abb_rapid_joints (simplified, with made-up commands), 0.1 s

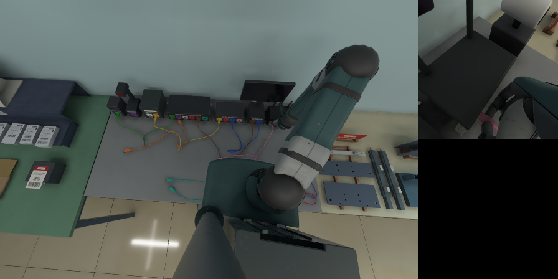R joints 22 59 117 -12 67, 479 -127 29, 20 52 -83, 16 -86 -49, 0, tips 16 35 106, 19 56 108, 6 45 63. Torso joints 778. Base. Head 9 69. Camera -7 181 903, 36 5 -93, 15 -99 0
MoveAbsJ [21.6,58.9,117.2,-12.4,67.1], v10, fine, tool0;
g_MoveTo 0.0;
Set_thumb [15.8,35.4,105.6];
Set_index [18.6,55.8,108.0];
Set_middle [6.4,44.7,62.5];
Set_torso [777.7];
Set_base [0.0,0.0,0.0];
Set_head [8.5,68.8];

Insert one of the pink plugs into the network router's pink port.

MoveAbsJ [22.1,58.7,117.9,-12.9,66.6], v30, fine, tool0;
Set_thumb [18.8,48.4,98.6];
Set_index [21.5,42.8,100.0];
Set_middle [6.4,44.4,63.2];
Set_base [0.2,0.0,0.0];
